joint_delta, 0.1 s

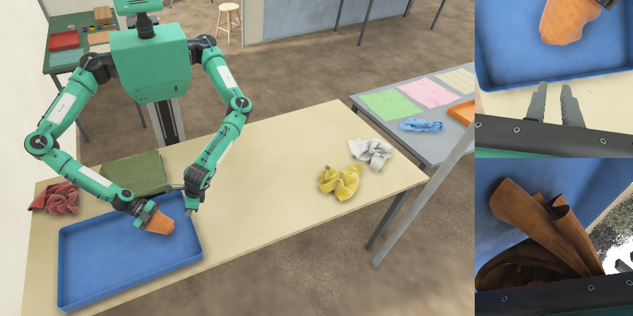R joints 66 41 -102 84 140 2 149, 703 -123 831, 58 66 -47, -42 74 52, 4. L joints 75 8 -80 54 87 -80 -61, 718 -21 923, -7 -26 -96, -97 26 1, 20. Torso joints 689. Base. Camera 1391 -37 1870, -66 22 -72, 33 94 -2

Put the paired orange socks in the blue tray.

R497497494505456514456496 L491483502474501505470497 B500500500
